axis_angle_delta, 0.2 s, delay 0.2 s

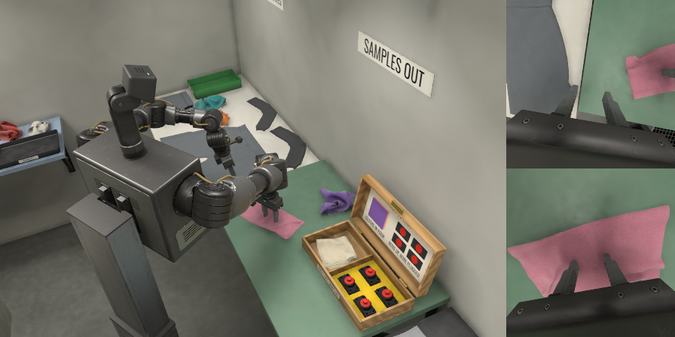R 556 -49 18, 0 0 -100, 6 100 0, 46. L 598 185 147, 25 0 -97, -55 -82 -14, 46. Base. Camera -523 -954 1376, 59 53 -61, 61 -79 -9

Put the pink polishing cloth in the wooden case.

right position: 0.0 0.0 -0.4; gripper: 3.9
left position: 0.0 0.0 0.0
base: 0.0 0.0 0.0
